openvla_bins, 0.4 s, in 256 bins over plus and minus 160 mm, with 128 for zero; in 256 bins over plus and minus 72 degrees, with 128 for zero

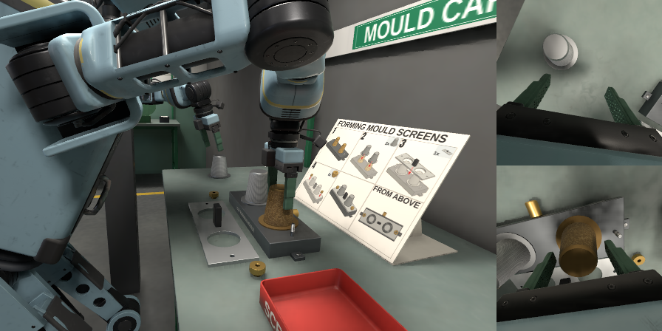R 73 73 672, -4 97 23, 31 23 -92, 82. L -132 -75 1092, 21 90 38, 58 20 -79, 92. Base. Camera 318, 4 -97 -23

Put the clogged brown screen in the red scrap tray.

128 129 128 128 128 128 190 121 111 174 131 124 124 213 128 128 128
